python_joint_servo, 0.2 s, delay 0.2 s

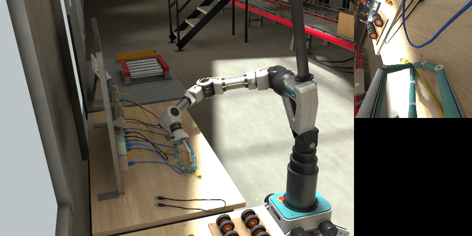R joints 93 25 -94 67 -48 59 -74, 657 124 12, -12 73 -67, 11 -67 -74, 2, tips 0 -7 199, 7 2 200, -7 2 200. Torso joints 210. Base. Camera 1006 1561 986, -18 -88 -43, -97 23 -7
arm.servo_j([1.620, 0.440, -1.638, 1.170, -0.841, 1.038, -1.285])
arm.gripper.move(0.002)
arm.move_thumb(0.000, -0.007, 0.199)
arm.move_index(0.007, 0.002, 0.200)
arm.move_middle(-0.007, 0.002, 0.200)
torso.move(0.210)
base.move(0.000, 0.000, 0.000)

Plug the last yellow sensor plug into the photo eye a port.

arm.servo_j([1.584, 0.341, -1.604, 1.002, -0.765, 1.200, -1.469])
arm.gripper.move(0.019)
arm.move_thumb(0.000, -0.015, 0.200)
arm.move_index(0.015, 0.008, 0.200)
arm.move_middle(-0.014, 0.008, 0.199)
